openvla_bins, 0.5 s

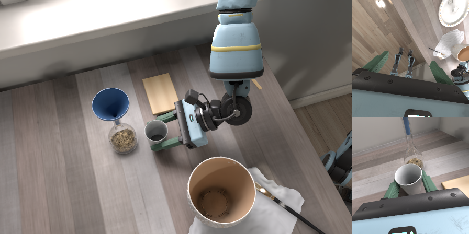R -52 46 770, -91 33 26, -19 -87 45, 52. L 474 196 269, 0 47 89, -88 -41 21, 110. Camera 745, 0 -47 -88

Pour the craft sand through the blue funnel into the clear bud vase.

129 128 128 128 128 128 187 128 128 128 128 128 128 255
